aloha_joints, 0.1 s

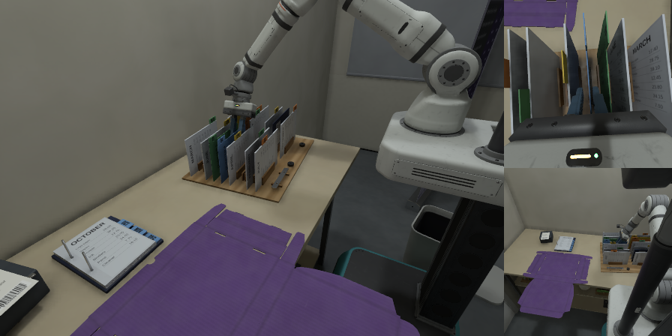R joints -7 52 89 36 45 -117, 646 169 141, -5 42 -91, 99 12 0, 17. Torso joints 596. Base. Camera 125 904 535, 46 -73 -51, -86 -51 -3
[-0.125, 0.900, 1.552, 0.637, 0.792, -2.049, 0.16, 0.596, 0.000, 0.000, 0.000]

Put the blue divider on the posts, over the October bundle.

[-0.126, 0.919, 1.551, 0.648, 0.775, -2.064, 0.16, 0.596, 0.000, 0.000, 0.000]
